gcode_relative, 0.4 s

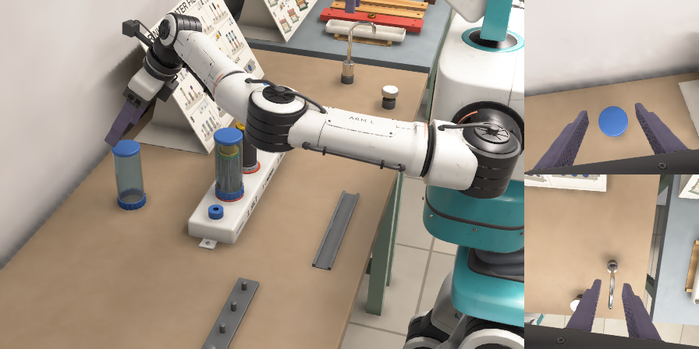R 430 -575 1077, 0 0 -100, -5 -100 0, 36. L 726 102 1040, 53 0 -85, 1 -100 0, 79. Base. Camera 51 1238 1807, 27 -78 -56, -95 -32 0

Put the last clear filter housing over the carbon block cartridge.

T1 G91 G1 X0.0 Y-2.6 Z-8.0
T2 G91 G1 X1.4 Y0.6 Z-7.9 A-0.1 B0.1 C0.2 S78.6
